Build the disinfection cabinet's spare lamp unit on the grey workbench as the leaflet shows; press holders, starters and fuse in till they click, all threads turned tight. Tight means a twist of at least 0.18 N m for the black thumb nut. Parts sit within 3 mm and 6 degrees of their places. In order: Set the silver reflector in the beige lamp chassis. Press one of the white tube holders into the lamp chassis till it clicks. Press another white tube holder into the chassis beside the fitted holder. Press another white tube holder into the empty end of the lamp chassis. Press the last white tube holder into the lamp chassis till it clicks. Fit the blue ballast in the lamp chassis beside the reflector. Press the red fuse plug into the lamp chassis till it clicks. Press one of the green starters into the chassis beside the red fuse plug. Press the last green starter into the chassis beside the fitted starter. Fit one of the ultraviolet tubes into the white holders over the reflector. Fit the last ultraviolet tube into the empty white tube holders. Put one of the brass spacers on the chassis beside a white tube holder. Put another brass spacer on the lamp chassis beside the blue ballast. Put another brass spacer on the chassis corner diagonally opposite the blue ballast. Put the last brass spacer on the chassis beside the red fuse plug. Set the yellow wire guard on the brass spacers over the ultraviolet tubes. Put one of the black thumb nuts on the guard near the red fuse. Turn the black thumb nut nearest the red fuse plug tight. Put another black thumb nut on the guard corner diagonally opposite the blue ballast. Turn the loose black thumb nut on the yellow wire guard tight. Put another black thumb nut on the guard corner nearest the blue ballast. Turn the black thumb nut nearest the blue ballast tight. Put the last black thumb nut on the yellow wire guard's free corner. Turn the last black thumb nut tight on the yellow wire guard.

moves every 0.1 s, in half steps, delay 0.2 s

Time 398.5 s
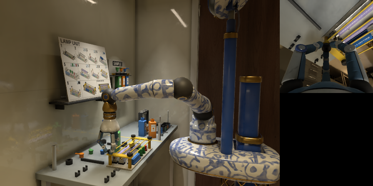C505 R470591498500600500600500494022t500481646i517509646m483509646e548518478

R501500501500382500500t500497500i503501500m497502500
R500498503500380500500e497474517
R500500500500380500500i502501500
R499500499499380501500t500498500m499502500
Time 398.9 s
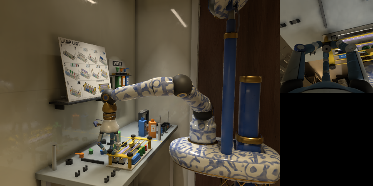C505 R470591498500600501585499553027t500478646i519511646m481509646e548514481

R500498500497380500500i501501500e499472521
R501498501500380500500
R500500500500382500500
R500498500500380500500i501500500e496474524
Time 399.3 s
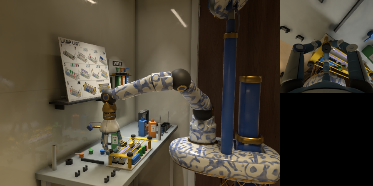C505 R470591498501600501513499599032t500476646i521512646m479512646e547508485

R500498500497380500500
R501498499499380501500
R500498500499380501500e494478525
R500498503500382500500
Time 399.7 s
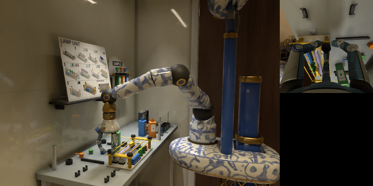C505 R470592498501600501432500574033t500475646i521512646m479512646e546503490

R500500500500382500500
R500498500500380500500
R500498500500380500500e493482527
R500498500500380500500
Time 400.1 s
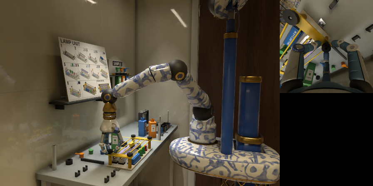C505 R470592498500600501400500496033t500475646i522512646m479512646e545498496

R501500501500380500500
R500500503500380500500e492486531
R500498500500382500500
R499498499500380500500
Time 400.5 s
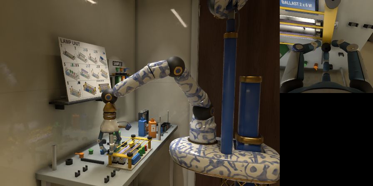C505 R470591498500600501439501421033t500475646i522512646m479512646e543494503

R500498500500380500500e492490528
R501500501499380499500
R501498501499382499500
R499498501500388500500
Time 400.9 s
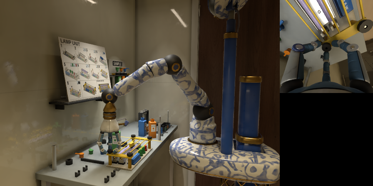C505 R470591498500600501522501402033t500475646i522512646m479512646e542491509

R500498500499430501500e497496511
R501500499499474501500
R500500500500496500500
hold
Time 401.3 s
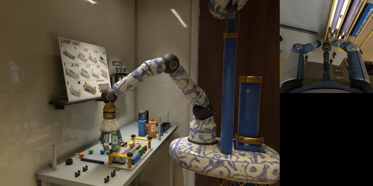C505 R470591498500600501581500442033t500475646i522512646m479512646e540490514

R500500500
Rt500501500i498499500m502499500
Rt500504500i496498500m504498500
hold
Rt500504500i496498500m504498500
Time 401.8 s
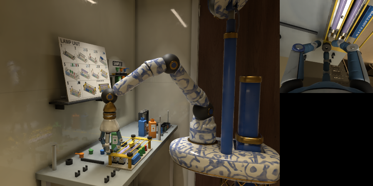C505 R470591498500600501582500443033t500476646i522512646m479512646e540490514

Rt500504500i496498500m504498500
Ri496498500m504498500
Rt500499501i499500500m501500500
Rt500504498i493496496m507496496
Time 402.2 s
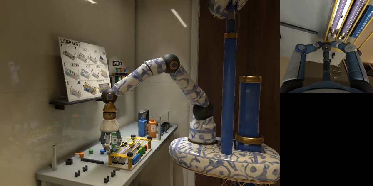C505 R470591498500600501582500443023t500481646i517510647m483510647e540490514

Rt500510495i487492492m513492492
Rt500514493i482490489m518490489
R500498500500508500500t500512494i483490490m517491490
R500498500500546500500m517492491
R501498501500588500500i483491491
R501498501500610500500
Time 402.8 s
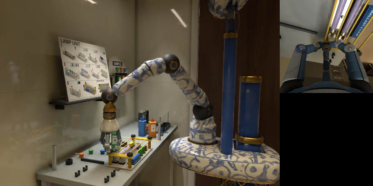C505 R470592498500600501581500442020t500482645i516509646m484508646e540490514

R501498501500614500500e511508469
R501500501500614500500
R501500499501614499500
R500500500501614499500
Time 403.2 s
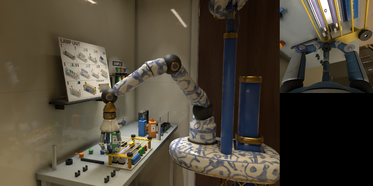C505 R470592498500600500523500403020t500482645i516509646m485509646e542491509

R501500499500614500500e510514467
R501500499500616500500
R501500499500614500500
R501500499500614500500e508518469
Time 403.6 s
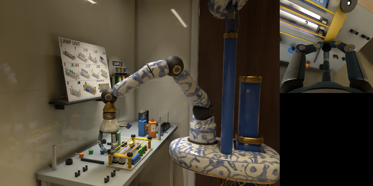C505 R470592498500600501444501417020t500482645i516509646m485509646e543494503

R501500499500616500500
R501500499501614499500
R500502500501614499500e506524469
R499502499500614500500
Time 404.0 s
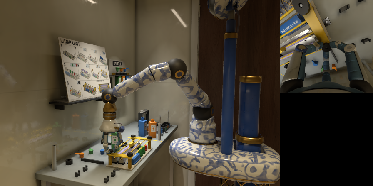C505 R470591498500600501401500487020t500482645i516509646m485508646e545497496

R499500499500614500500
R500502500500614500500e506526472
R499502499501614499500
R499502499501614499500
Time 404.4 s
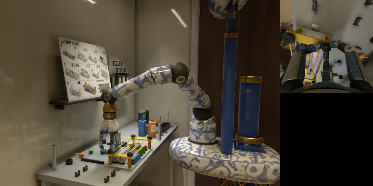C505 R470591498501600501423500564020t500482645i516509646m485508646e546502491

R499502501500614500500e504528476
R499502501501614501500
R499502501501614499500
R499502501501614499500
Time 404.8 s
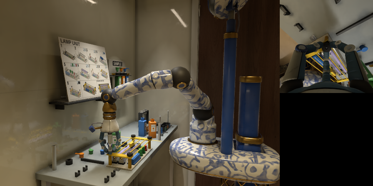C505 R470591498501600500496500600020t500482645i516509646m485509646e547507485

R499502501501614499500e501530479
R499502501500614500500
R499502501500616500500
R500502503501614499500e501530484
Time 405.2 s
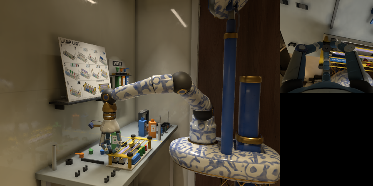C505 R470591498501600501571499571020t500482645i516509646m485509646e548513481

R500502503501608499500
R500502503501570499500
hold
R500502503500504500500
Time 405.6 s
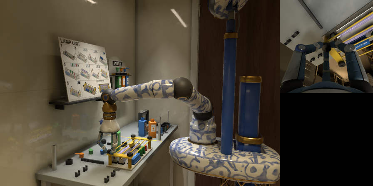C505 R470591497500600500600500497020t500482645i516509646m485509646e548518478

hold
Rt500509496i487493493m512494494
R500502503500502500500t500503499i495498498m504498498
R500502503500504500500t500499500i501500500m499500500
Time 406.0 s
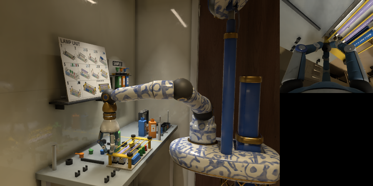C505 R470591497500600500599500485020t500482645i516509646m485509646e548519478

R500502503501494499500i501500500m499500500
R501502501501474499500t500498500i502501500m499501500
R501502501500434500500t500498500i502501500m499501500e500488506
R501500501499400501500t500497500i503501500m499502500
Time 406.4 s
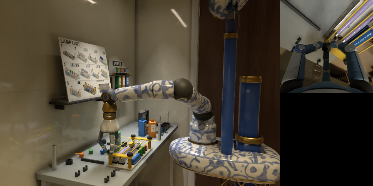C505 R470591498500600500599500485023t500481646i517510646m483510646e548519478

R499500501499384501500i502501500m499502500e499476513
R500500500500382500500t500499500
R500500500500382500500
R500500500499380501500e499474518
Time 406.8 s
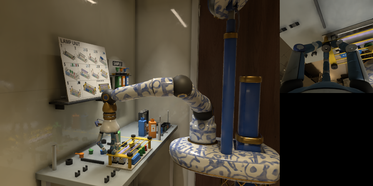C505 R470592498500600500589499546028t500478646i520511646m481510646e548515480

R500498500499382501500m498501500
R500498500500382500500m498501500
R500498500500380500500m498501500e496474521
R500500500500380500500t500499500i501501500
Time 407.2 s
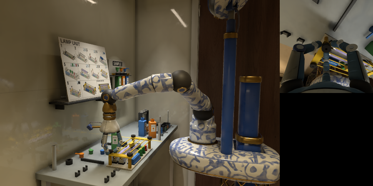C505 R470592498500600501523499597029t500478646i520511646m481511646e547509484

R500500500499382501500t500498501m499501501
R500498500497382500500e496474527
R501498501499382499500t500498501
R500500500500380500500
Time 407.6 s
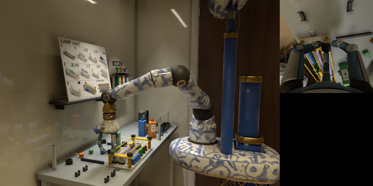C505 R470592498500600501441499581031t500477646i521512646m479512646e547503489

R500498500500382500500e496478527
R500498500500382500500
R500500500500382500500
R500498500499380501500e493480530
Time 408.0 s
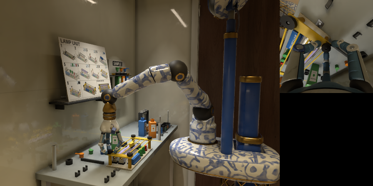C505 R470592498501600501400500508033t500475647i521512646m478512647e545499495

R500498500499382501500
R500498500500382500500
R500498503500382500500e490488530
R501500501500380500500
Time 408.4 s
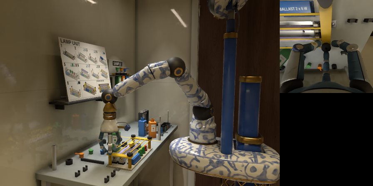C505 R470592498500600501429501429033t500475647i521512646m478512647e544494501

R501500499500380500500
R500498500500382500500
R499498501500384500500e492492525
R500498500500390500500
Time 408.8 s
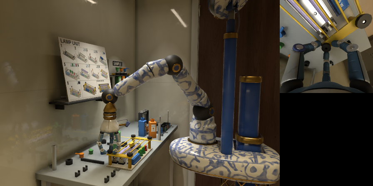C505 R470592498500600501509501400033t500475647i521512646m478512647e542492508

R500500500500428500500
hold
hold
hold
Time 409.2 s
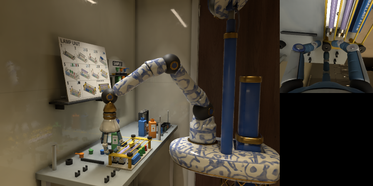C505 R470592498500600501573501431033t500475647i521512646m478512647e540490513

Rt500505500i497498500m504497500
hold
Rt500505500i496498500m505497500
Rt500505500i496498500m505498500
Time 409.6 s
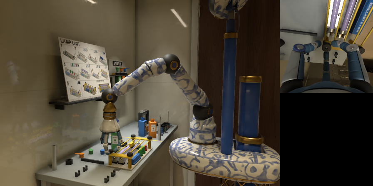C505 R470592498500600501574501432030t500477647i520511646m480511647e540490513

Rt500505500i496498500m505498500
Rt500501500i499500500m502499499
Rt500505497i493496496m508495495
Rt500510494i486492492m515491491
Rt500514493i482490490m519489489
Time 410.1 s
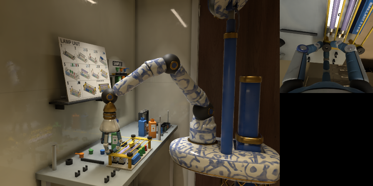C505 R470592498500600501574501432023t500482647i518510647m483510648e540490513

Ri483490491m518490490
R500498500500526500500i484490491
R501498501500572500500
R501498501500606500500i484491491m516489491e510506470
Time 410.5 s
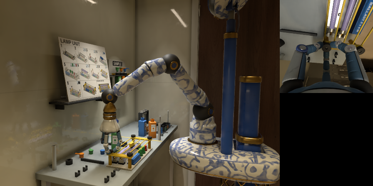C505 R470592498500600501574500432020t500483646i516510646m484509646e540490513

R501500501500618500500
R500500500500618500500
R500500500500618500500e510514467
R501500499500620500500
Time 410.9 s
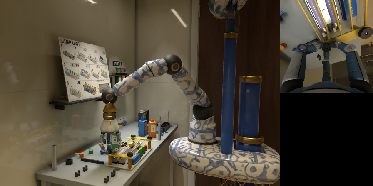C505 R470592498500600501517501401020t500482646i517509646m485509646e542491508

R501500499501620499500
R500500500501620499500e507518467
R500500500500620500500
R501500499500620500500e510520467
